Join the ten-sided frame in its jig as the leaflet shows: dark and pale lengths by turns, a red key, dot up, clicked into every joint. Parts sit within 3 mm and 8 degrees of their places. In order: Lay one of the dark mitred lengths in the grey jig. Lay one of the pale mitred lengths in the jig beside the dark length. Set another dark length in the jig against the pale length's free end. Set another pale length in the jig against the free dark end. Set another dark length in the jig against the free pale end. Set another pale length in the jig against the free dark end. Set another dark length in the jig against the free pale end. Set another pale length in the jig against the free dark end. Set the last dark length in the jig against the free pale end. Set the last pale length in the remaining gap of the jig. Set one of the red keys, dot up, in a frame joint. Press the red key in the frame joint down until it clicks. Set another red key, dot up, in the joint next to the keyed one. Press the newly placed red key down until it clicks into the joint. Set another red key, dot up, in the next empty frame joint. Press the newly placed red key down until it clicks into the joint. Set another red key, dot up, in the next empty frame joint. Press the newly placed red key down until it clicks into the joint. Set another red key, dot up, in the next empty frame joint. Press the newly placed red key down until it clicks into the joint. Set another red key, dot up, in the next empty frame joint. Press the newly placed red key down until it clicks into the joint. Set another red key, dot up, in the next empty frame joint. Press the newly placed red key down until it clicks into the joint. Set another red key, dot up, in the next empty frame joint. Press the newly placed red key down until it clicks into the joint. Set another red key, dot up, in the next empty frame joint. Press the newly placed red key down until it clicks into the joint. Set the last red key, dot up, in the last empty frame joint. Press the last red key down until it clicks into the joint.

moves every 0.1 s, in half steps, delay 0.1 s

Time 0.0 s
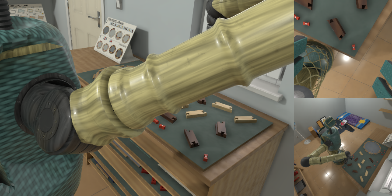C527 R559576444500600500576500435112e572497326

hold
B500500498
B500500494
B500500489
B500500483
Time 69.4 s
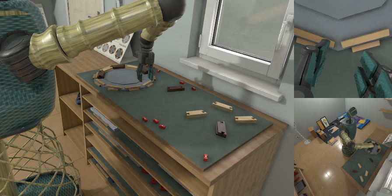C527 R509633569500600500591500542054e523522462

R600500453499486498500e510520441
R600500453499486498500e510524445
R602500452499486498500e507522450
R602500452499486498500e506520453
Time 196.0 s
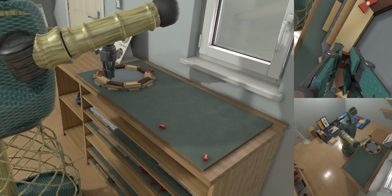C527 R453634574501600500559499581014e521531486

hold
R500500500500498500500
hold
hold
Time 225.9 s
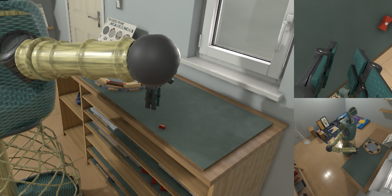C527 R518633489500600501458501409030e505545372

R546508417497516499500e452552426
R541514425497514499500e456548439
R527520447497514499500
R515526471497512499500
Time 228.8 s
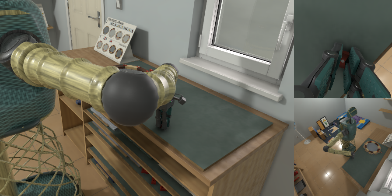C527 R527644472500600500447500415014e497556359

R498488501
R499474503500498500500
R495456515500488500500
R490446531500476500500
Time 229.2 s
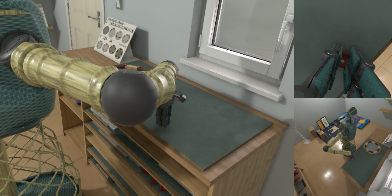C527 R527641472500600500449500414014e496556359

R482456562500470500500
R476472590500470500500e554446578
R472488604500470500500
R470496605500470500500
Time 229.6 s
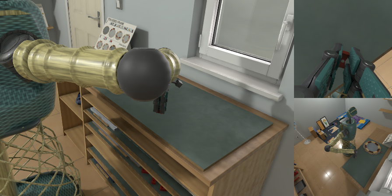C527 R522633490500600499472499404014e507544375

R470498605500470500500
R470500605503468501500e548466608
R471500607503470501500e543476606
R471500607503470501500e538472614
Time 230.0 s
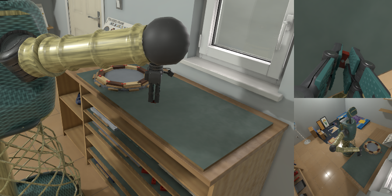C527 R516632510500600499492499400014e516535393

R469500607502468499500e533476614
R469500607502468499500e528484611
R470500605502470499500e522488613
R472498604502470499500e517492611
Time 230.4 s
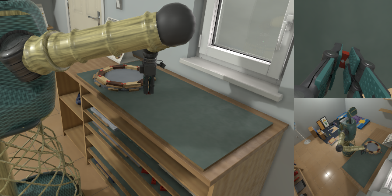C527 R509632535500600499518499402014e524529425

R473500606503470501500e512496608
R471500607501470502500e508500610
R470500605500470500500e504502609
R471500602502470499500e499504603
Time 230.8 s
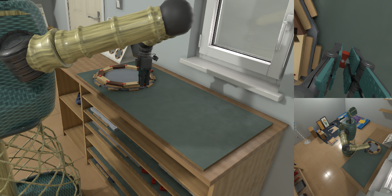C527 R502633558500600499540499408014e526529450

R476500592502470499500e497510591
R479502576502470499500e497510572
R487510552502474499500e498512548
R493516528502478499500
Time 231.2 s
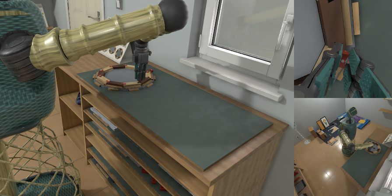C527 R498634575500600499559499419014e525531467

R497512510
R501502502500496500500
R500498500
hold
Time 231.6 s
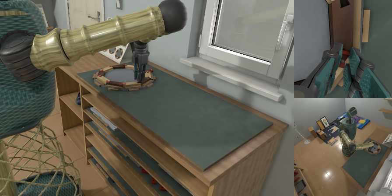C527 R498635576500600500563500423014e525532468

R500502500
R500506500500502500500
R499510498
R499512498500502500500
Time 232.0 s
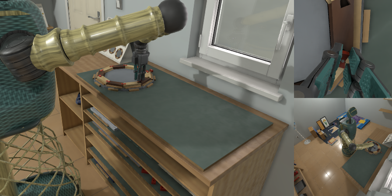C527 R498636576500600499563499422014e526532469

R500510500
R500512500
R500512500
R500508500
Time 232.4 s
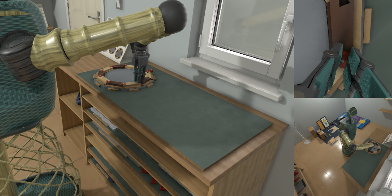C527 R498639576500600499562500422014e526533469

hold
hold
R498500501500500500510
R498500501500500500508
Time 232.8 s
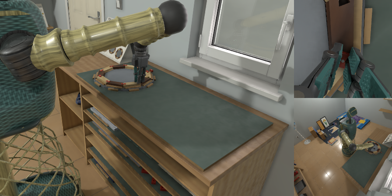C527 R498639576500600500562500422019e526533470

hold
hold
R500498500
R500494500
R500490500500500500478e502502493
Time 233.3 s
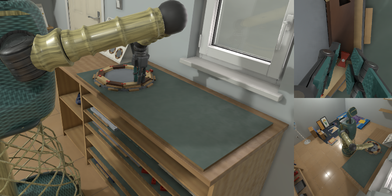C527 R498639576500600499562500422022e526533469

R498492501
hold
hold
hold
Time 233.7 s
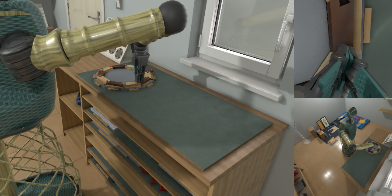C527 R497638576500600499562500422000e526534469

R500504500
R500508500
R500508500
R500504500
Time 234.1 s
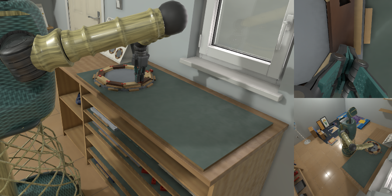C527 R498639576500600500562500422000e526534469

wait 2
R500508500
R500514500
R500520500
R500524500
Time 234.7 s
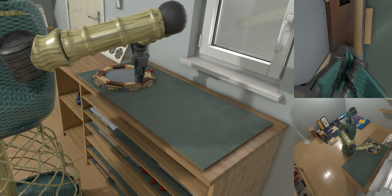C527 R498639576500600500562500422000e526534470

hold
hold
R500512500
R500498500500500500532e502502495
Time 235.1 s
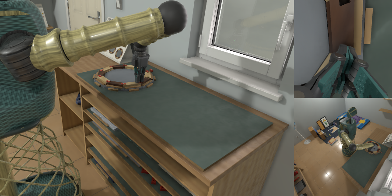C527 R498639576500600500562500422000e526534470

R500486500
R501476504
R507470525500502500500
R516474549500504500500e493498532
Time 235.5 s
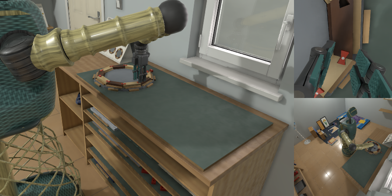C527 R498636577500600500562500422038e526533469

R522486571500504500500e491508552
R527498584500504500500e489514568
R529500590500504500500e486518573
R527500590502504499500e483518575
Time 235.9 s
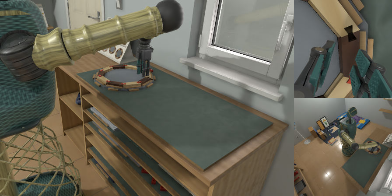C527 R504633595499600499559500419038e523535484

R527500590502504499500e480518573
R527500590501504497500e478524579
R528500592501506497500e475526577
R528500592e471528579
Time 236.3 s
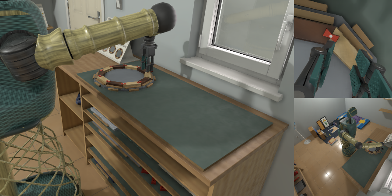C527 R509633612500600499557500418038e520538496

R529500590502504499500e468528580
R528502588502504499500e465532579
R527506586501504497500e461534578
R525514578501504497500e459536575
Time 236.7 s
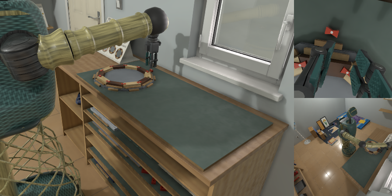C527 R516634634499600499554500416038e510547518

R518522555501504497500e469534556
R511528530501504497500
R505518513
R501506504
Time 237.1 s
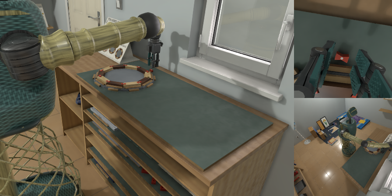C527 R519638642500600499552500414038e505553526

R500500500
hold
hold
hold
hold
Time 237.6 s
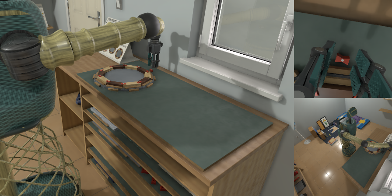C527 R519638643500600500552500415038e505553526

R501500497
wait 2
R500500500
hold
R500508500
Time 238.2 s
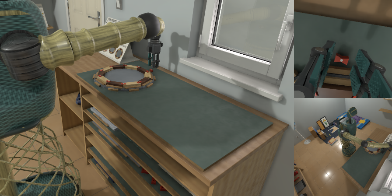C527 R519638642500600500552500414038e506553526

R502520499
R502526499
R498524501
R496516501
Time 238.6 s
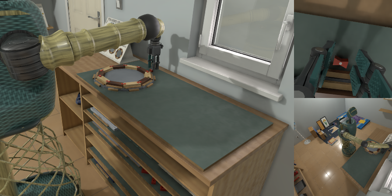C527 R520643642500600499552500414038e506555527

R498508501
hold
R500500500500500500462
hold
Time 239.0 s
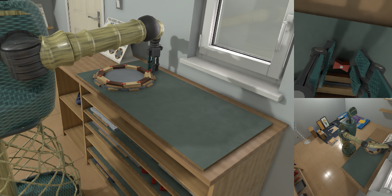C527 R519645642500600500552500414038e505556527

hold
hold
hold
hold
R500488500
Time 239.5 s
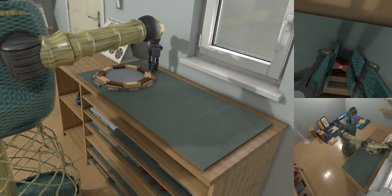C527 R519645642500600500552500414025e505556527

R499474498500502500500e504490492
R499456485500516500500e511476479
R496448467500530500500
R492454439501536502500
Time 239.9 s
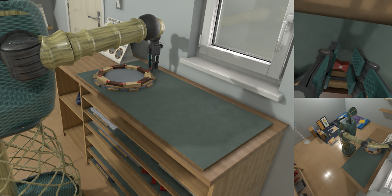C527 R519638640501600500545500411025e508550522

R490472414501538502500
R489486402501538502500e542454412
R488496398499536503500e538464413
R488500398498536501500e532464414
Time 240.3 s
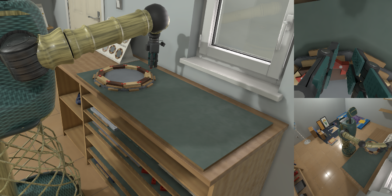C527 R517633625501600501521501402025e514541509

R489500400498538501500e527464416
R489502406499538503500e521470424
R492504420499536503500e514472435
R495512444498532501500e509486460
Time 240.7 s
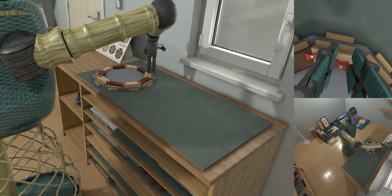C527 R515633601501600501490501400025e521531487

R496516472498528501500
R498514488498516501500
hold
hold
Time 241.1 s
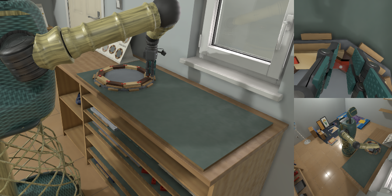C527 R514635595500600500474500403025e521531484

hold
hold
R499500503
R497500503
R498500505
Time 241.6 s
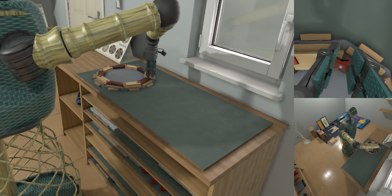C527 R514635595500600500475500403025e521531485

hold
hold
hold
R499504498
R499508498
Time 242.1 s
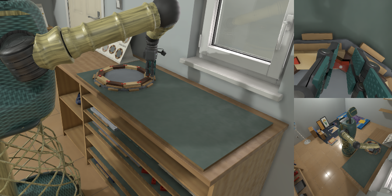C527 R514635596500600500475500403025e521531485

R499512498
R498510501
R498512501
R500512500
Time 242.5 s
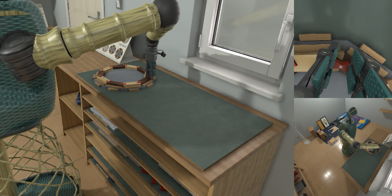C527 R514638596500600500475500403025e521532486

R500508500
hold
hold
hold
hold
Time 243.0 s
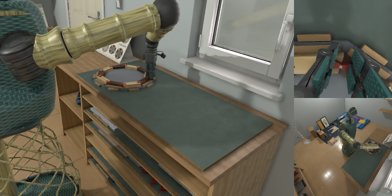C527 R514639596500600500475500403025e521532486

hold
R501498497
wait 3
R498500501500500500510
R498500501500500500508
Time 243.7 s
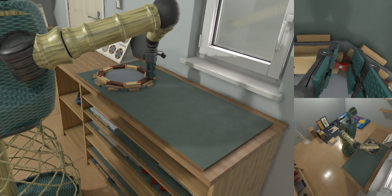C527 R514639595500600500475500403025e521532486

hold
R500500500
R500498500
R500492500
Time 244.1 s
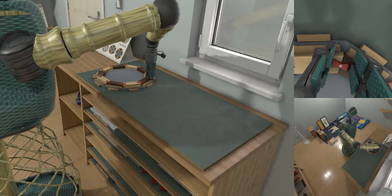C527 R514639595500600500475500403033e521532486

R500490500500500500467
hold
hold
hold
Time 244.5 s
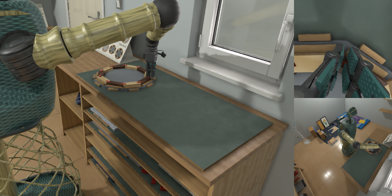C527 R514638595500600500475500403000e521531485

R498502501e504508499
R498506501
R500508500
R500506500
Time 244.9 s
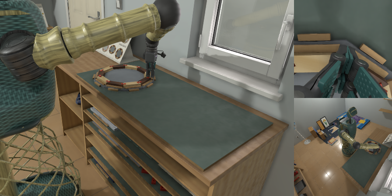C527 R514638595500600500475500403000e522532485

hold
hold
R500508500
R500514500
R500520500
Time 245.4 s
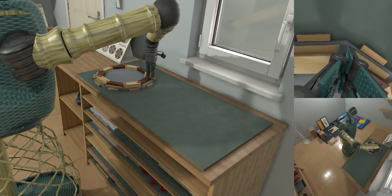C527 R514639595500600500475500403000e522533485

R500524500
R500524500
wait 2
R500512500
R500498500e499498498
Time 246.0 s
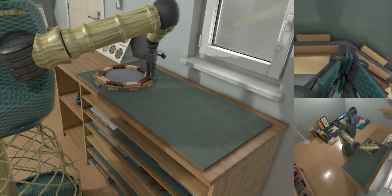C527 R514639595499600501475500403000e522533485

R500478500e499492496
R498456501500500500540e497480491
R498430501500500500540e493466486
R496416500500500500540e490458484
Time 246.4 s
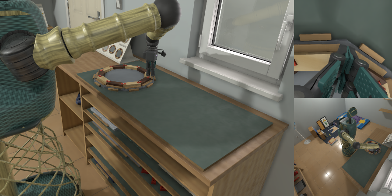C527 R514633595500600500475500403014e521529483

R492404501500500500540e487452483
R486400503500500500540e484452487
R474400505498500501540e482452492
R464404507498500501530e479452495
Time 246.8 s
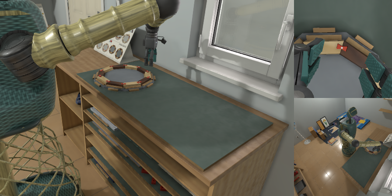C527 R512615595500600501475501403082e519521481

R452410509e477452500
R440420511e476454505
R428430514e474456512
R416446516e472460517
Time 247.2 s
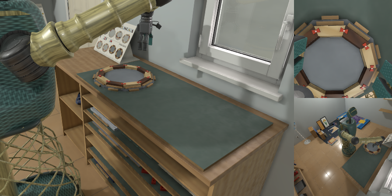C527 R500593597500600500475500403112e512508481

R406462516e471466526
R402476517e472472529
R400488518e473476536
R398496518e470480541
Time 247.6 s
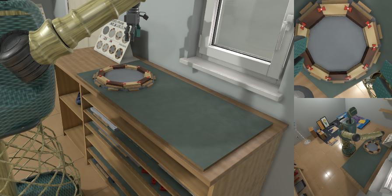C527 R483586600501600500475500403112e507502486

R396500519e468480541
R396500519e467482544
R398500518e465482545
R402500517e465484543
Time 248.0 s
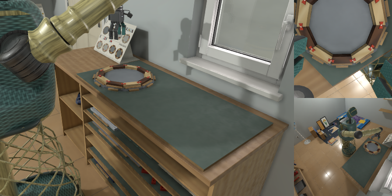C527 R457586605501600499474500403112e498496498

R418500513e469486537
R438500510e478490527
R468500505
R490500502
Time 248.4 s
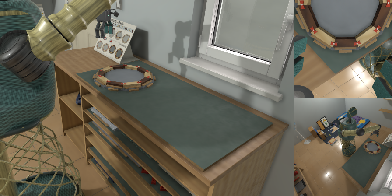C527 R441586607501600499474500403112e492494504

hold
hold
hold
hold
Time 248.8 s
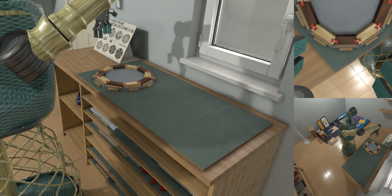C527 R441586607500600500475500403112e493494504

hold
hold
R502500499
hold
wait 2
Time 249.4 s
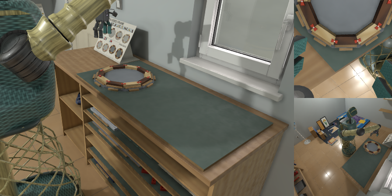C527 R441586607500600500475500403112e493494504

hold
hold
hold
R498500501
